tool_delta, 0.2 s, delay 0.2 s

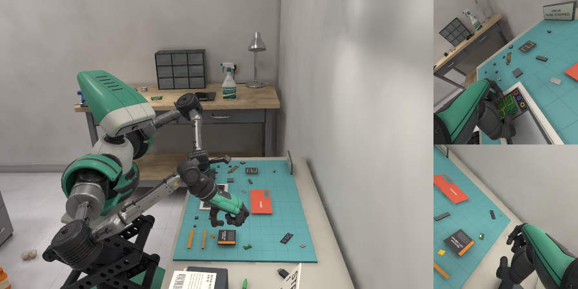R 11 613 808, 0 100 0, 99 0 12, 16, tips 17 25 106, 17 69 107, 6 43 74, -10 40 66, -22 39 60. L -47 729 1216, 8 100 0, -11 1 -99, 22, tips 16 -21 107, 17 -72 107, 6 -45 64, -10 -42 57, -22 -41 52. Base. Camera 752, -2 40 92, 100 4 0

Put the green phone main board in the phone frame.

R500499500500500500499t500500500i500500500m500500501r500500500l500500500 L502501505500501496485t500497499i500504499m500500500r500500500l501500501
